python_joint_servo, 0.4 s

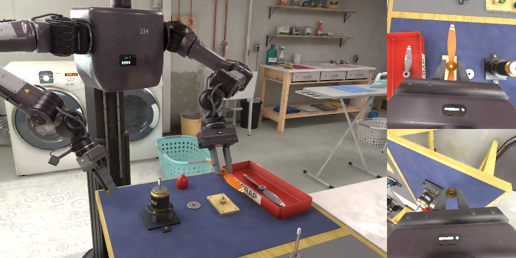R joints 81 91 -130 136 -12 -29 -168, 342 -232 926, 48 27 -84, -88 7 -47, 25. L joints 56 32 -70 102 -60 -47 -70, 541 23 978, 52 -22 -83, -39 -92 0, 26. Torso joints 828. Camera 1066 -602 1366, -69 66 -31, 68 73 3
right.servo_j([1.406, 1.595, -2.273, 2.373, -0.209, -0.505, -2.933])
right.gripper.move(0.025)
left.servo_j([0.978, 0.556, -1.225, 1.773, -1.042, -0.817, -1.219])
left.gripper.move(0.026)
torso.move(0.828)

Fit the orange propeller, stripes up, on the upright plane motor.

right.servo_j([1.407, 1.598, -2.272, 2.375, -0.212, -0.505, -2.932])
right.gripper.move(0.000)
left.servo_j([1.054, 0.319, -1.208, 1.739, -1.326, -0.905, -0.917])
left.gripper.move(0.016)
